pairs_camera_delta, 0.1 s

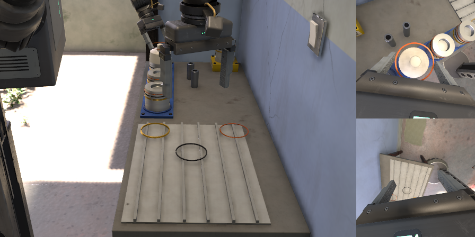R 34 -62 729, -2 88 47, -90 19 -39, 110. L -81 -331 1724, 42 90 6, -65 35 -67, 100. Base. Camera 700, 2 -88 -47

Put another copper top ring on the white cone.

R: position x=+0 y=+0 z=+0 | L: position x=+1 y=+5 z=+2 grip=-1 | base forward=+0 left=+0 turn_left=+0.0
